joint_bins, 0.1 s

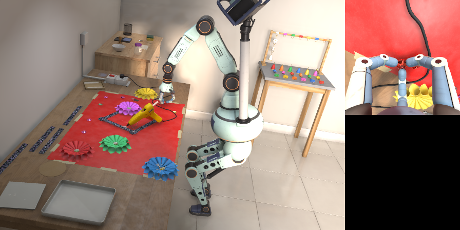R joints 5 19 124 1 25 -12, 369 -38 761, 1 -1 -100, 99 11 1, 20, tips 0 -20 132, 15 8 132, -15 8 132. Torso joints 158. Base. Camera 225 2013 1722, 3 -89 -45, -99 -10 13

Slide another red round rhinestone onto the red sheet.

122 130 123 126 131 142 11 128 128 128 128 128 128 128 128 128 128 128 128 128
